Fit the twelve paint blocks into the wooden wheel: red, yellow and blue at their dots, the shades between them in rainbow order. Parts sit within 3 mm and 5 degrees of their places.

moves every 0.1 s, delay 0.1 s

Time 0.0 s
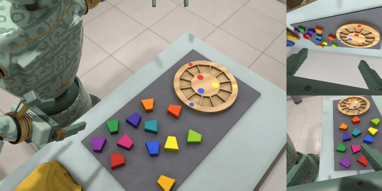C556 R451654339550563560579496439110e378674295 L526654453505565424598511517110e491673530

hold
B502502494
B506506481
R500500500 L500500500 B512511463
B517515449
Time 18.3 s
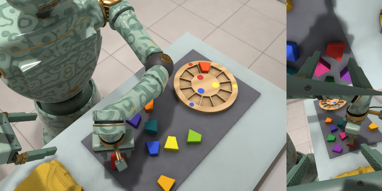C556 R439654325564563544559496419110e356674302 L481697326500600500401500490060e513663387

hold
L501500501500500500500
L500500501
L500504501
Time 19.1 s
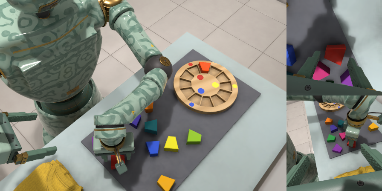C556 R439654325564563544559496419110e356674302 L481702326500600500401500490060e513667388

L500512501
L500508501
L500504500
hold
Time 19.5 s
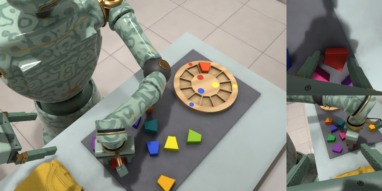C556 R439654325564563544559496419110e356674302 L481707326500600500401500489060e512671389

hold
L499499501500500500475
hold
hold
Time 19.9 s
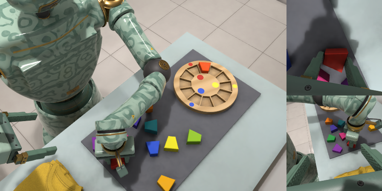C556 R439654325564563544559496419110e356674302 L481708326500600500401500489043e512672389

hold
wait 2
L500495501500501500500
L501488501500503500500
L504476505500507500500e506487500
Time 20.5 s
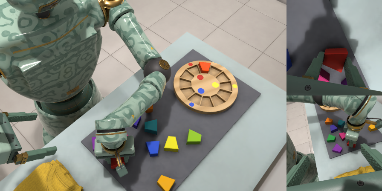C556 R439654325564563544559496419110e356674302 L481706326500600500400500491043e512671389

L507467511500511500500e512479504
L515467521500513500500e525471513
L523472531500514499500e533472523
L529483538501514500500e537480533
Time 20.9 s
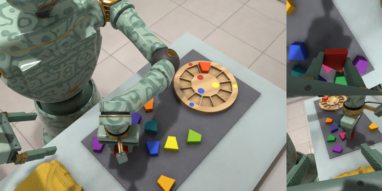C556 R438654325564563544559496419110e356674302 L486693333501600499400501507043e519662391

L532492543501514500500
L534498545501514500500
L534500545501514500500e531497546
L534500545501514500500
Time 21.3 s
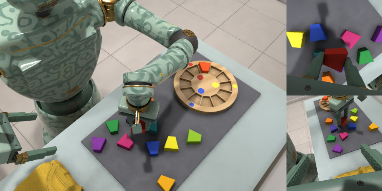C556 R439654325564563544559496419110e356674303 L500690351501600498404501528043e534658408

L534499546501514500500e524496551
L534500546501514500500
L533500545501514500500
L534500544501514500500e510498554
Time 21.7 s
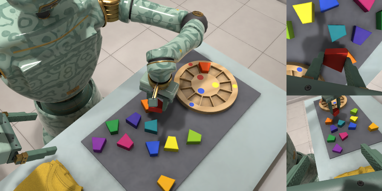C556 R439654325564563544559496419110e356674302 L515690370500600498412501548043e545657430

L534500545501514500500
L534500545501514500500
L534500545501514500500
L534500545500514500500
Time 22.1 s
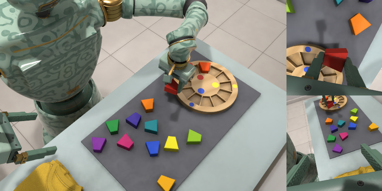C556 R439654325564563544559496419110e356674302 L530690390500600499424501565043e548657454

L533500545500513499500
L533500545501513499500
L533501543501514500500
L529504537500514500500
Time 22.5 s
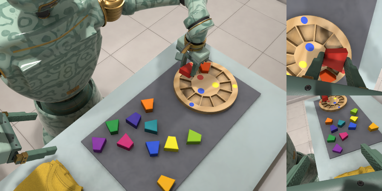C556 R439654325564563544559496419110e356674302 L545690409500600499439501580043e544657476

L522507530500513499500
L514511519500510499500
L507512510500507500500
L503509504
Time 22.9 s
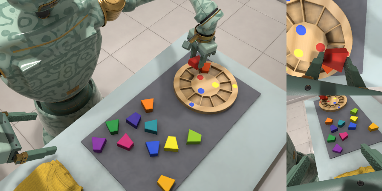C556 R439654325564563544559496419110e356674302 L553694420500600499454501589043e539654489

L500505501
hold
hold
hold
L499503500
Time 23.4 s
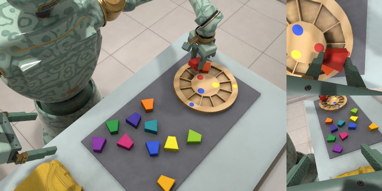C556 R439654325564563544559496419110e356674302 L554696420500600499456501590043e538654490

L499507500
L500509500500500499500
L499511500
L499512500
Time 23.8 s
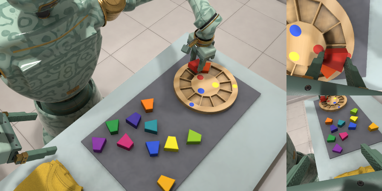C556 R439654325564563544559496419110e356674302 L554700420501600499455501590043e538654490

L500511501
L500509501
L499507500
L499504500
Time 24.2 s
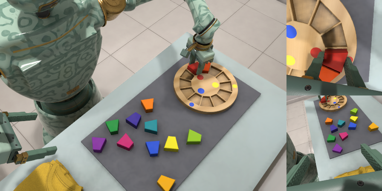C556 R439654325564563544559496419110e356674302 L554704420501600499455501590043e537655491

hold
hold
L500501500500500500517
hold
hold
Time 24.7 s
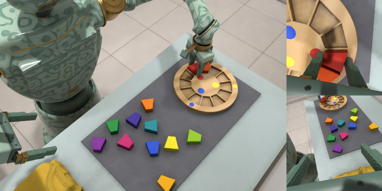C556 R439654325564563544559496419110e356674302 L554705420501600499456501590060e538655491

hold
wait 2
L500495501
L499490500500501499500
L498482499501502497500
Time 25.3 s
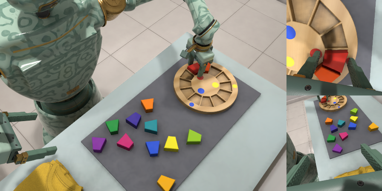C556 R439654325564563544559496419110e356674302 L554705420501600499456501590060e537655491

L496476497502503495500
L489480491503504494500
L480488484503504493500
L472494477503504493500
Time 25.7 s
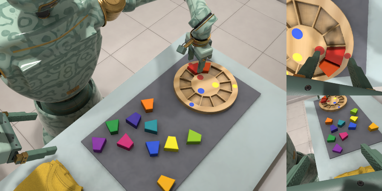C556 R439654325564563544559496419110e356674302 L551696418507600502460501591060e539656488

L466497473503504493500
L463499471503504493500e515501455
L463500471503504493500e514489452
L463499471503504493500e511479448
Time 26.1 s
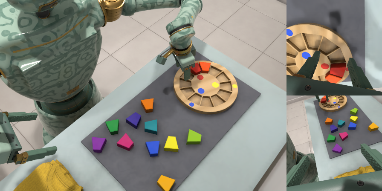C556 R439654325564563544559496419110e356674302 L537695407518598505466501594060e545658471

L463499472503504493500e506473443
L463499472502505493500e501470442
L464500471502505493500
L464501471502504493500
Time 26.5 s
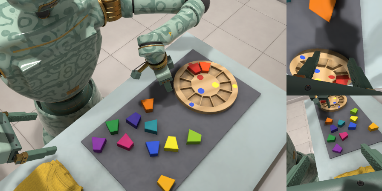C556 R439654325564563544559496419110e356674302 L521695394530595508472501596060e548647447

L464503472502504493500
L469504476501504493500
L476505480501504494500e479486458
L485504488501504495500
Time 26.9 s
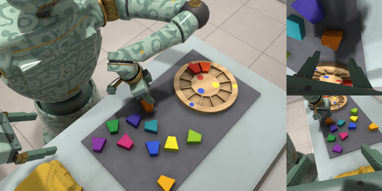C556 R439654325564563544559496419110e356674302 L506696382542590509478501598060e540639420

L492502494500503497500
hold
hold
hold
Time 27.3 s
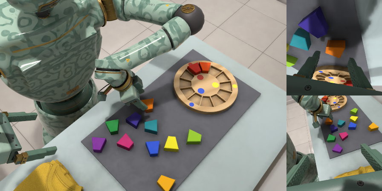C556 R439654325564563544559496419110e356674302 L502697378547588508482501598060e536636412

hold
L502504501
L504509501
L507513502
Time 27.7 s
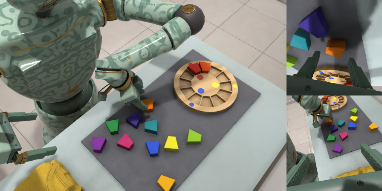C556 R438654325564563544559496419110e356674302 L502698378547588508482501598060e536637412

L508514502
L507514502
L506511501
L504507501
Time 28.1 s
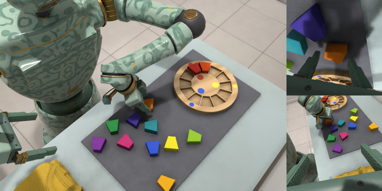C556 R439654325564563544559496419110e356674302 L505704379547588508482501598060e538643414

L502503501
L500501501
hold
hold
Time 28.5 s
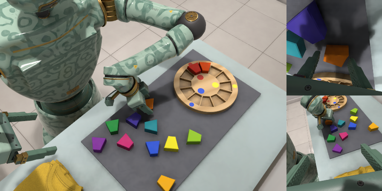C556 R439654325564563544559496419110e356674302 L507707379547588508482501598060e539645415

L500499500500500500475
hold
hold
hold
